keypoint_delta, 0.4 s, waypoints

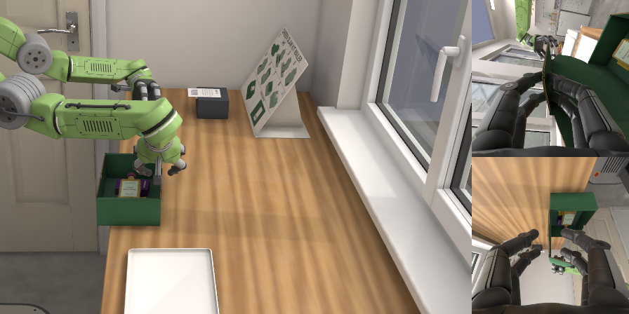R -126 725 1318, -4 75 66, -100 2 -9, 34, tips 18 -26 147, 18 25 147, -18 25 147, -18 -25 147. L -181 715 1611, 28 1 -96, -12 99 -2, 0, tips 18 -1 143, 18 -14 147, -18 -8 146, -18 5 146. Base. Camera 954, 3 47 88, 100 -7 0

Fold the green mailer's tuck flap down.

R501500501503500500495500499t500500500i500500500m500500500r500499500 L505541500508477501488479499t500484490i500535480m500532481r500474484 B500500500
